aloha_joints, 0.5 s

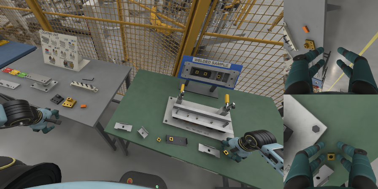R joints -19 61 -6 103 -130 71 -14, 347 -441 837, 5 -9 -100, -86 -51 0, 28, tips 19 -22 131, 19 22 131, -19 23 131, -19 -22 131. L joints 26 120 -66 133 -128 42 -133, 302 500 990, 27 30 -91, -96 4 -27, 32, tips 19 24 131, 19 -24 131, -19 -24 131, -19 24 131. Torso joints 810. Base. Camera 127 12 1505, 63 10 -77, 15 -99 0
[0.446, 2.093, -1.153, 2.327, -2.232, 0.739, -2.325, 0.29, 0.019, 0.024, 0.131, 0.019, -0.024, 0.131, -0.019, -0.024, 0.131, -0.019, 0.024, 0.131, -0.332, 1.071, -0.109, 1.803, -2.269, 1.240, -0.238, 0.25, 0.019, -0.022, 0.131, 0.019, 0.022, 0.131, -0.019, 0.023, 0.131, -0.019, -0.022, 0.131, 0.810, 0.000, 0.000, 0.000]

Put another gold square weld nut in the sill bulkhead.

[0.446, 2.093, -1.152, 2.328, -2.231, 0.740, -2.326, 0.29, 0.019, 0.024, 0.131, 0.019, -0.024, 0.131, -0.019, -0.023, 0.131, -0.019, 0.024, 0.130, -0.331, 1.069, -0.112, 1.800, -2.272, 1.237, -0.239, 0.13, 0.019, -0.015, 0.131, 0.019, 0.013, 0.130, -0.019, 0.014, 0.130, -0.019, -0.013, 0.130, 0.810, 0.000, 0.000, 0.001]
